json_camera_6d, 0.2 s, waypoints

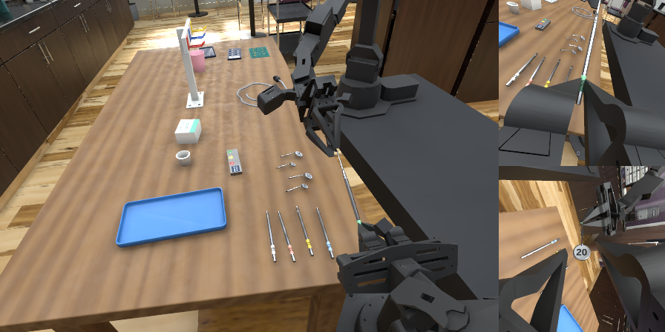R 148 -34 528, 17 92 -35, -4 -35 -93, 37. L 183 104 464, -9 -24 97, 99 -16 5, 5. Camera 1315, -7 -76 -64
{"right": {"position": [0.148, -0.034, 0.528], "rotation": [0.985, -0.172, 0.028, -0.036, -0.353, -0.935], "gripper": 0.037}, "left": {"position": [0.183, 0.104, 0.464], "rotation": [-0.147, -0.958, -0.247, 0.985, -0.164, 0.048], "gripper": 0.005}}

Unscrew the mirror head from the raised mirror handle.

{"right": {"position": [0.149, -0.034, 0.530], "rotation": [0.880, -0.305, -0.364, -0.443, -0.250, -0.861], "gripper": 0.037}, "left": {"position": [0.183, 0.103, 0.464], "rotation": [-0.147, -0.958, -0.247, 0.985, -0.164, 0.048], "gripper": 0.000}}
